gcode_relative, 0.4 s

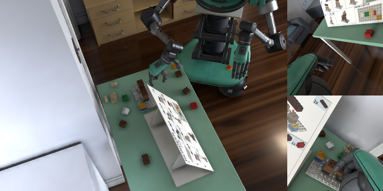R 704 -214 129, 9 5 -100, 57 -82 1, 29, tips 15 16 124, 15 77 126, 7 44 74, -10 41 65, -22 40 58. L 544 155 151, 0 0 -100, -100 0 0, 96, tips 15 12 123, 21 -106 124, 4 -106 125, -13 -107 122, -28 -104 102. Base. Camera 1627 89 1546, -49 -21 -84, -27 96 -8

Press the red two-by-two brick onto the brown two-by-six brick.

T1 G91 G1 X10.3 Y89.1 Z-4.2 A2.0 B-2.9 C-1.8 S29.2
T1 M100 (ring) 0.0 0.0 1.2
